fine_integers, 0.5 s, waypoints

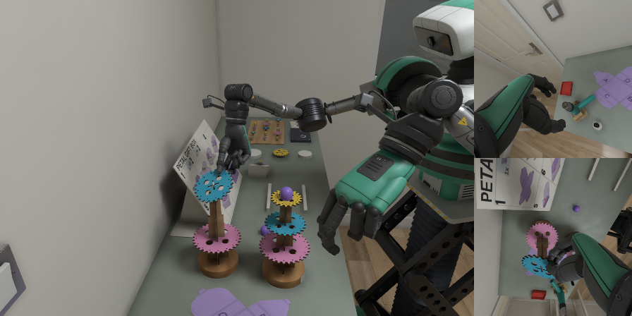R 618 -68 293, 48 71 -51, -37 -37 -85, 0, tips 15 40 123, 23 55 124, 6 55 124, -10 43 56, -22 42 51. L 459 379 407, 0 -2 -100, -93 -36 0, 59, tips 15 -10 124, 24 -84 126, 6 -84 126, -10 -40 66, -21 -39 60. Base. Camera 676 780 751, -11 -89 -44, -99 14 -3
61787,-6831,29268,-19958,7226,-2977,0,1466,4027,12303,2250,5468,12401,566,5494,12353,-999,4305,5553,-2192,4205,5088,45883,37911,40693,25804,-17731,193,5857,1510,-998,12444,2365,-8360,12551,603,-8350,12564,-979,-4041,6621,-2149,-3901,5976,0,0,0

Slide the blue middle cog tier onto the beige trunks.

61626,-6929,27753,-17646,5996,-4029,0,1455,5177,11875,2158,4886,12183,534,5129,12165,-1019,4248,5590,-2115,4077,5217,45846,37848,40752,25818,-17742,91,5927,1514,-931,12445,2363,-8378,12552,600,-8367,12567,-984,-4038,6574,-2101,-3899,5917,3,49,9
